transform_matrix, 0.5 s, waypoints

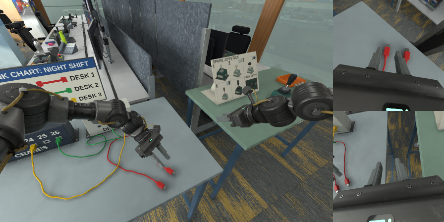R 563 -293 1038, 64 37 -67, 50 -86 0, 33. L 455 -29 916, -45 -58 -68, -79 61 0, 33. Base. Camera 135 -8 1452, 76 -7 -64, -10 -100 0
right matrix: 0.581 0.502 0.641 0.563 0.334 -0.865 0.375 -0.293 0.743 -0.004 -0.670 1.038; gripper: 0.033
left matrix: -0.416 -0.790 -0.450 0.455 -0.532 0.613 -0.584 -0.029 0.737 -0.004 -0.675 0.916; gripper: 0.033
base: 0.000 0.000 0.000

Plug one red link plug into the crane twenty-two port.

left matrix: -0.416 -0.791 -0.448 0.441 -0.540 0.612 -0.579 -0.047 0.732 0.001 -0.681 0.868
